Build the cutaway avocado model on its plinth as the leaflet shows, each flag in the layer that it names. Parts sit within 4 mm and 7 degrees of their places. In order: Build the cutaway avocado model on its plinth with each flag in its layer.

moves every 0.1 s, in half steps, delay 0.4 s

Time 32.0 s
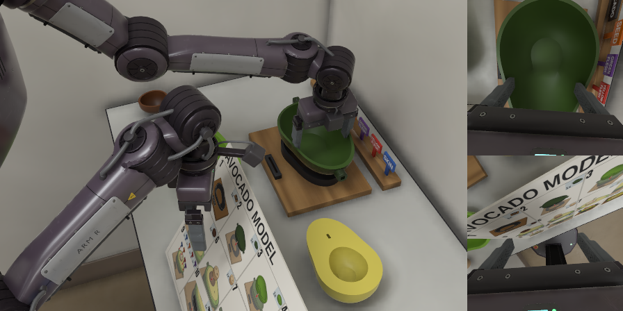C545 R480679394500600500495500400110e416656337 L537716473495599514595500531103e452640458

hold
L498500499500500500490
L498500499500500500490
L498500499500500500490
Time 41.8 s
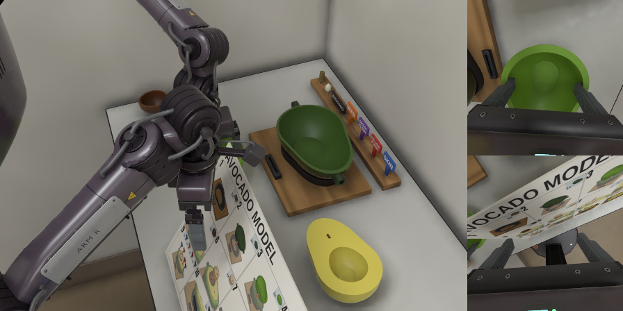C545 R480679394500600500495500400110e416656337 L480713463513598515402515486101e431610507

L544460517548544489500
L545464516548544496500
L545466518548544503500
L545468518547544510500
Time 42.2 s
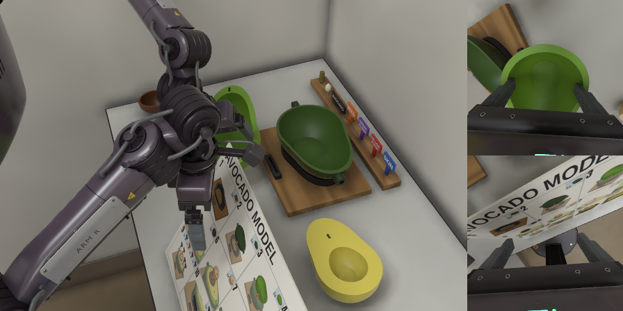C545 R480679394500600500495500400110e416656337 L491703467542583536410532531101e431609508

L544470517543544515500
L542474516542546521500e537464491
L542478516538546526500
L542482513534546528500
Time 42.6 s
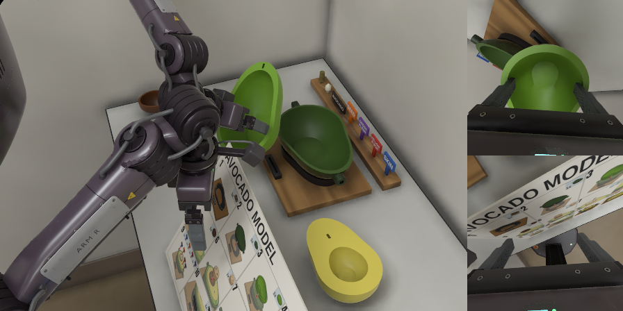C545 R480679394500600500495500400110e416656337 L501697471554570546425517564101e438605507

L539486514530548530500
L536488515525548534500
L533490515524548536500
L531494511519550537500
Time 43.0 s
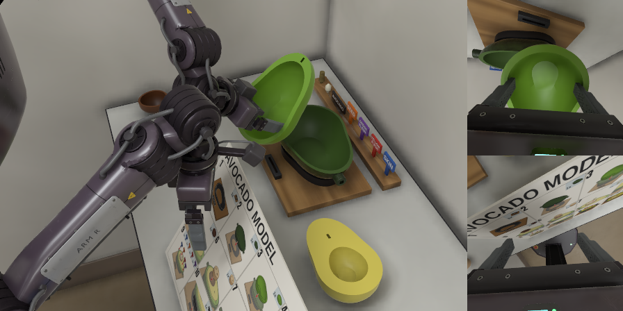C545 R480679394500600500495500400110e416656337 L511692475559566546452483586101e444597505

L529496510514550536500
L529496510512552537500
L527500511509552537500
L523502508504552537500
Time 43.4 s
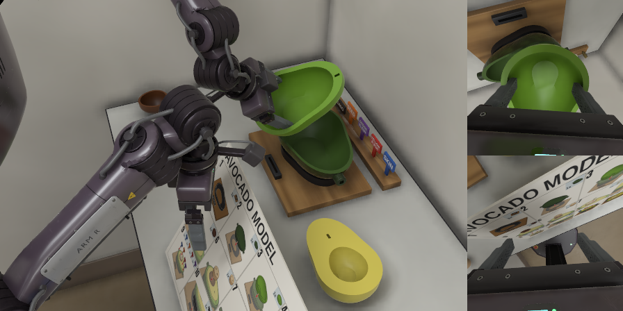C545 R480679394500600500495500400110e416656337 L520691479555575536500457590094e445590506

L522504507499552538500
L520504506495552535500
L519506508493552536500
L514510507490552537500
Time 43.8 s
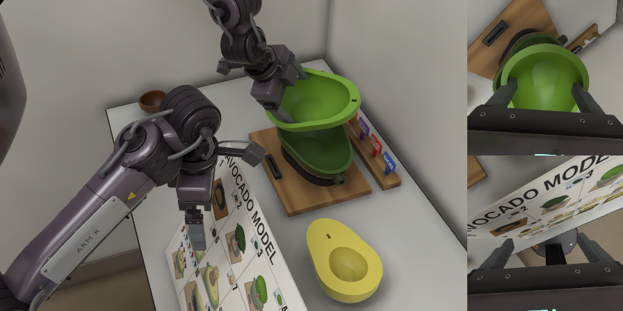C545 R480679394500600500495500400110e416656337 L526691481545587523542457580094e447586505

L512512503489550534500
L508514503488540528500
L504510501490528522500
L500508500494516513500
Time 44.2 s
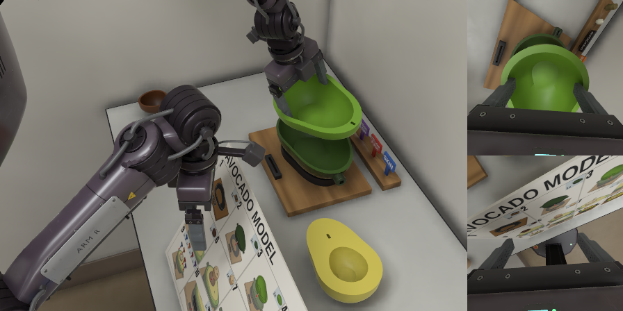C545 R480679394500600500495500400110e416656337 L531693483523597505580478556100e456585498

L498506499498508503500
hold
hold
L497496498500500500500
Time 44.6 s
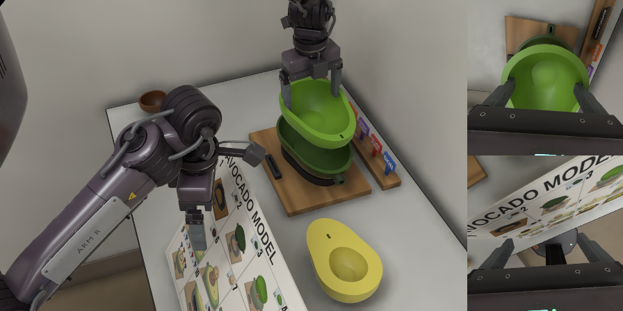C545 R480679394500600500495500400110e416656337 L533697484503600493594500533100e466588487

hold
hold
hold
hold
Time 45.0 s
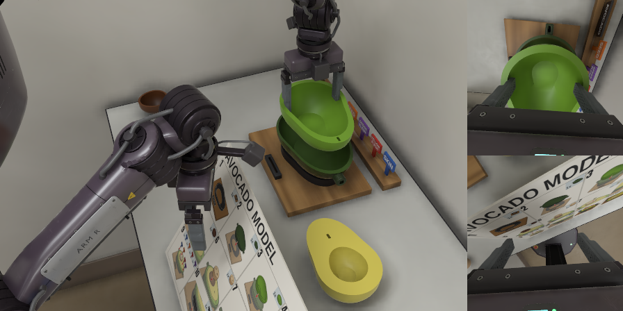C545 R479679394500600500495500400110e416656337 L533698485502600492595501531100e466588487

L496496499
L494496498
hold
hold
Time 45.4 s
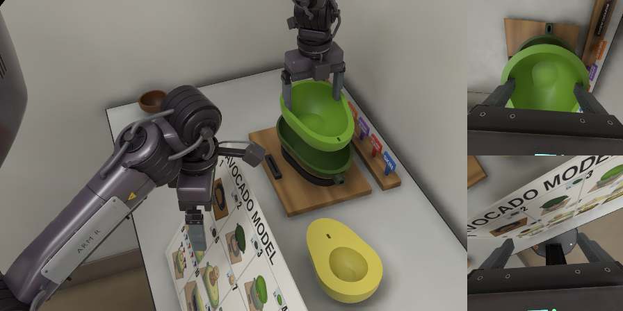C545 R480679394500600500495500400110e416656337 L533698484501600492595501531100e466589487

hold
hold
hold
hold
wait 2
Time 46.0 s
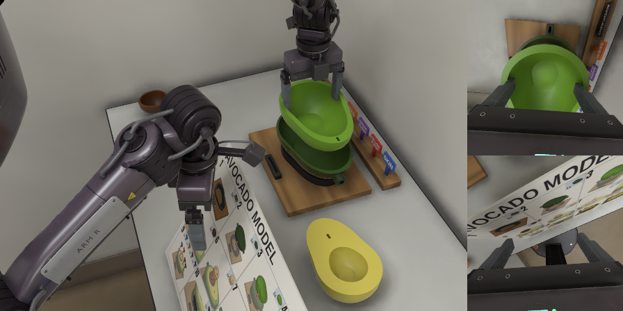C545 R480679394500600500495500400110e416656337 L532698485502600492595501531101e466588487

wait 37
L497512501498500499500
L497532501497500498500
L496548499
L498552499
L497550498
L497544498
L497530498501500498500
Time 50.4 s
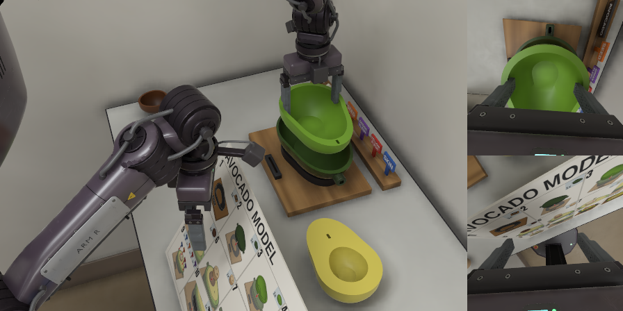C545 R479679394500600500495500400110e416656337 L532703485502600491595501531101e467593485

L497518498
L497506498
L497500498
hold
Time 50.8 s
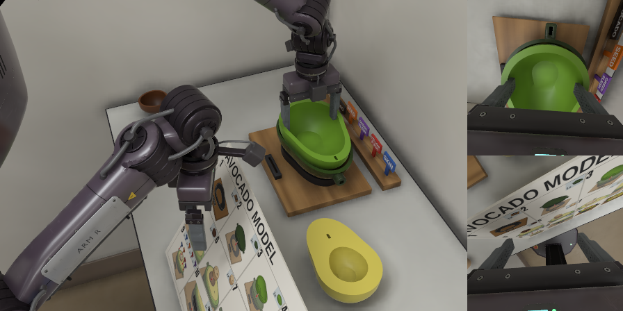C545 R480679394500600500495500400110e416656337 L533714485502600491595501531101e468601480

hold
hold
L497498498500500500490
L497498498500500500490
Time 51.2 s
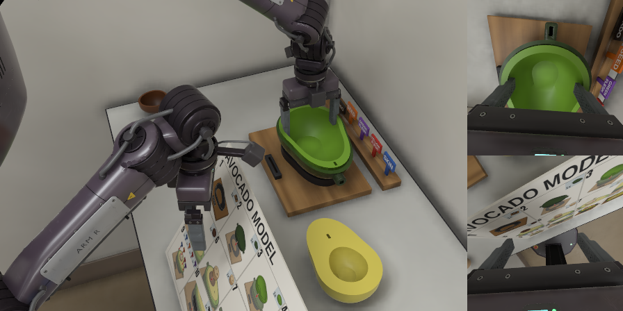C545 R479679394500600500495500400110e416656337 L533716485503600491595500531101e468602479

L497498498498500499490
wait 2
L496498499502500501497
L497498498
hold
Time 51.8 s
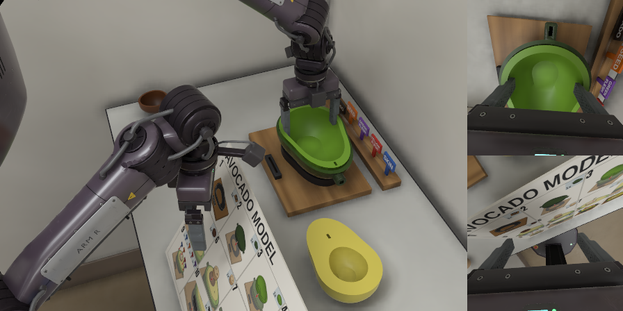C545 R479679394500600500495500400110e416656337 L532716485503600491595500530093e468602480

hold
hold
hold
hold
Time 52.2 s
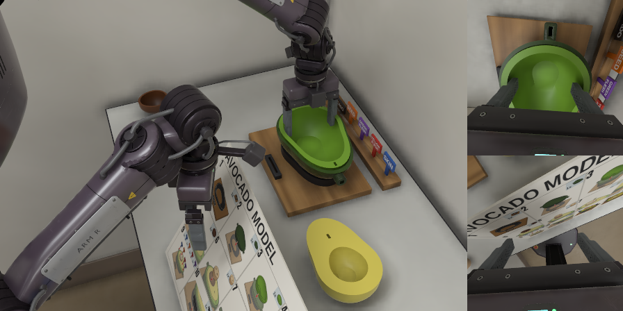C545 R480679394500600500495500400110e416656337 L533716485502600491595500530088e469602479

hold
R489500488501500498500 L497488498
R480500477501500496500 L495478497
R465502462500500493500 L495470497
R455504453500500493500 L495468497
R451506448500500493500 L497466498
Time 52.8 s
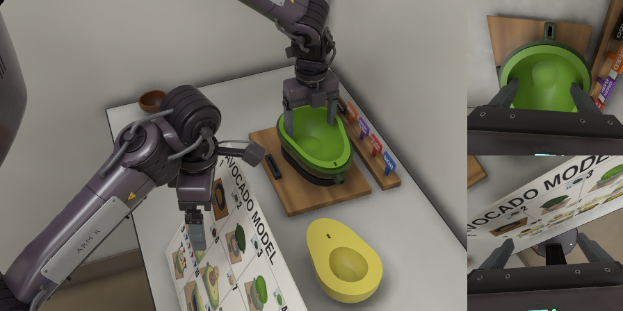C545 R479679394500600500495500400110e415656336 L533716485502600491595500530088e469601480

R454504450498500492500 L497468498
R467502463499500494500 L497476501
R480502477499500497500 L498482499
R489502488
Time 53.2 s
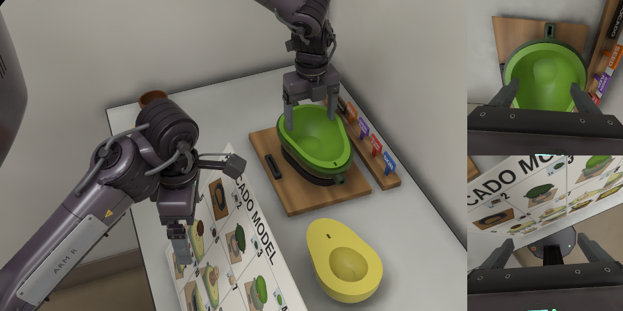C545 R472680386505600500495500400110e407658325 L532710485502600491595500530088e468596483

hold
hold
L497496498
hold
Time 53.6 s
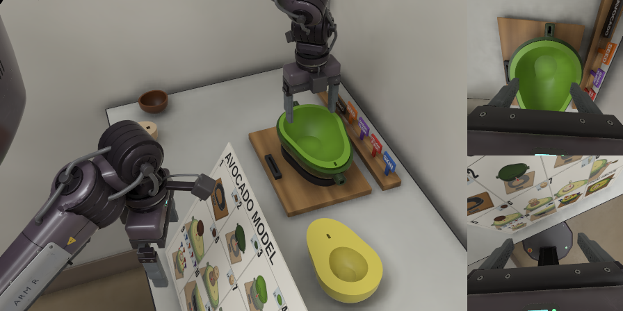C545 R465681379509600500495500400110e402657317 L533706485502600491595500530088e467594484

hold
R497498498
R496500495
R496500495
